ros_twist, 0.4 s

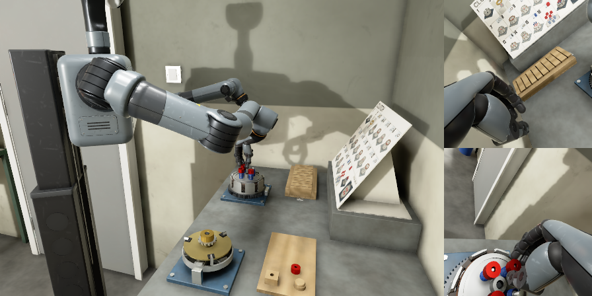R 523 73 119, 0 -1 -100, -34 94 -1, 17, tips 17 30 124, 25 64 125, 6 65 124, -13 40 66. L 626 257 203, 0 1 -100, -86 51 0, 13, tips 17 -32 124, 25 -62 124, 6 -61 124, -13 -40 66. Base. Camera 193 -963 524, 22 93 -30, 97 -23 -1

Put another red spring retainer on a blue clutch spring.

right_twist: {linear: {x: -0.005, y: 0.003, z: -0.001}, angular: {x: 0.01, y: -0.01, z: -1.87}}
right_gripper: {position: 0.000}
right_thumb: {thumb_x: 0.003, thumb_y: 0.023, thumb_z: -0.008}
right_index: {index_x: -0.002, index_y: -0.017, index_z: -0.006}
right_middle: {middle_x: 0.000, middle_y: -0.015, middle_z: -0.007}
right_ring: {ring_x: 0.000, ring_y: 0.000, ring_z: -0.013}
left_twist: {linear: {x: 0.000, y: 0.000, z: 0.000}, angular: {x: 0.00, y: 0.00, z: 0.00}}
left_gripper: {position: 0.013}
left_thumb: {thumb_x: 0.000, thumb_y: 0.000, thumb_z: 0.000}
left_index: {index_x: 0.000, index_y: 0.000, index_z: 0.000}
left_middle: {middle_x: 0.000, middle_y: 0.000, middle_z: 0.000}
left_ring: {ring_x: 0.000, ring_y: 0.000, ring_z: 0.000}
cmd_vel: {linear: {x: 0.000, y: 0.000}, angular: {z: 0.000}}
